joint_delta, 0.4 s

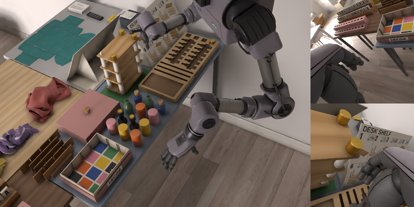R joints -31 22 125 -11 -106 108, 207 -439 270, -2 8 -100, -19 -98 -7, 45, tips 15 17 124, 23 77 125, 5 76 125, -11 40 66, -27 38 59. L joints -22 12 136 8 -81 1, 333 300 322, -6 7 -100, -99 13 7, 96, tips 15 12 123, 26 -105 124, 5 -106 125, -16 -106 122, -40 -102 103. Torso joints 724. Base. Camera 564 931 1377, -17 -65 -75, -93 35 -9

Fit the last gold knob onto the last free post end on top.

R365614450688548793499t500500500i500499500m500499500r500500500l500500500 L500498500498500498500t500500500 B500500500
